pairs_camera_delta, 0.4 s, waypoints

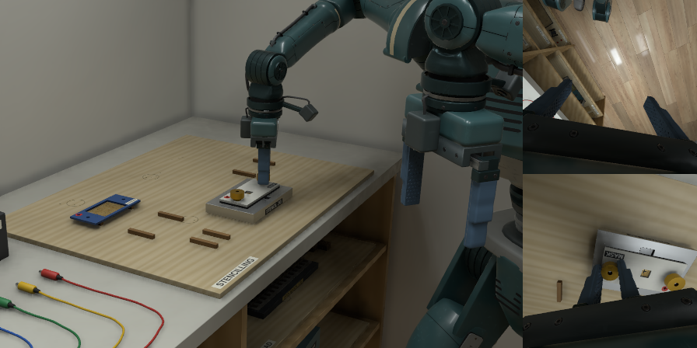R 5 2 1505, -2 94 34, -5 34 -94, 23. L 193 42 844, -2 94 34, 37 32 -87, 110. Base. Camera 567, 2 -94 -34

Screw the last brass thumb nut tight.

R: position x=-2 y=-1 z=-1 rotation rx=-1.5 ry=+52.2 rz=+19.4 grip=-10 | L: position x=+0 y=+0 z=+0 | base forward=+0 left=+0 turn_left=+0.0
